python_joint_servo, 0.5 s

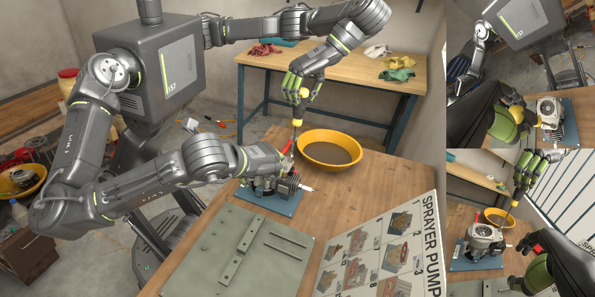R joints 37 56 -24 111 99 -70 -21, 435 -183 1041, -2 34 -94, 49 82 29, 46, tips 15 16 124, 24 77 126, 6 77 125, -10 40 66, -21 39 59. L joints 98 10 -77 57 129 -111 -91, 456 15 1149, 0 -2 -100, 89 46 -1, 28, tips 17 -24 124, 22 -66 126, 4 -68 126, -13 -60 122, -28 -62 110. Torso joints 453. Base. Camera 604 -639 1476, -40 70 -60, 87 48 -2
right.servo_j([0.645, 0.969, -0.411, 1.945, 1.736, -1.213, -0.361])
right.gripper.move(0.046)
right.move_thumb(0.015, 0.016, 0.124)
right.move_index(0.024, 0.077, 0.126)
right.move_middle(0.006, 0.077, 0.125)
right.move_ring(-0.010, 0.040, 0.066)
right.move_little(-0.021, 0.039, 0.059)
left.servo_j([1.716, 0.168, -1.341, 1.001, 2.247, -1.932, -1.587])
left.gripper.move(0.028)
left.move_thumb(0.017, -0.024, 0.124)
left.move_index(0.022, -0.066, 0.126)
left.move_middle(0.004, -0.068, 0.126)
left.move_ring(-0.013, -0.060, 0.122)
left.move_little(-0.028, -0.062, 0.110)
torso.move(0.453)
base.move(0.000, 0.000, 0.000)

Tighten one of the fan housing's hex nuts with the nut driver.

right.gripper.move(0.047)
right.move_ring(-0.010, 0.040, 0.065)
left.servo_j([1.716, 0.167, -1.341, 0.999, 2.246, -1.933, -1.588])
left.gripper.move(0.047)
left.move_thumb(0.016, -0.015, 0.124)
left.move_index(0.022, -0.077, 0.126)
left.move_middle(0.004, -0.078, 0.126)
left.move_ring(-0.013, -0.077, 0.122)
left.move_little(-0.028, -0.080, 0.109)
